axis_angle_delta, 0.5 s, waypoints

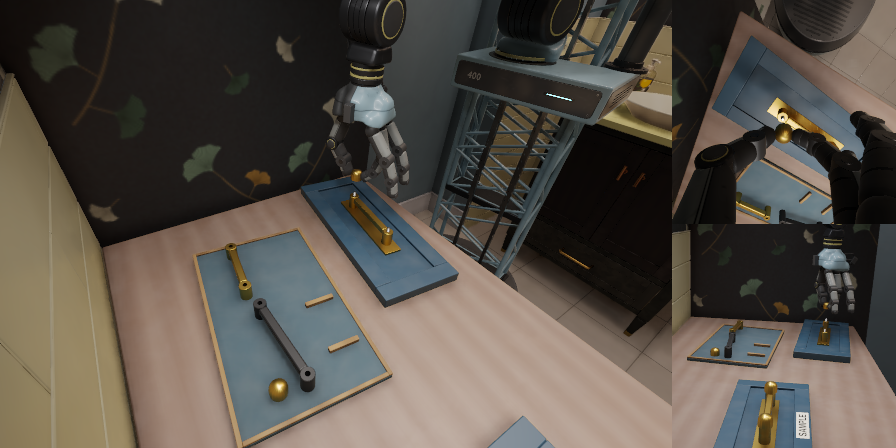R 581 -63 119, 0 0 -100, -28 96 0, 20, tips 0 -23 175, 30 95 176, 0 20 178, -30 94 176. Base. Camera 1058 355 461, -56 -55 -61, -73 68 5

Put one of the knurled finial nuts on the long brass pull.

position: -0.2 -0.1 -2.3; rotation: -0.98 -0.18 -0.05 2.8; gripper: 0.5; thumb: 0.0 0.7 -0.2; index: 0.0 0.0 0.0; middle: 0.0 -1.1 -0.4; ring: 0.0 0.0 0.0
base: 0.0 0.0 0.0
